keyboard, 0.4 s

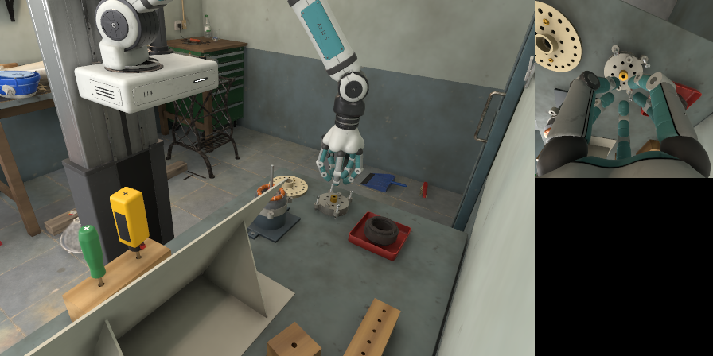R 213 454 815, 0 100 0, 33 0 -95, 31, tips 0 -24 146, 22 -7 147, 14 19 147, -14 19 147, -23 -7 147. Base. Camera 1408, 2 50 87, 100 -4 0

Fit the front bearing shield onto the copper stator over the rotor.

> f45 s1
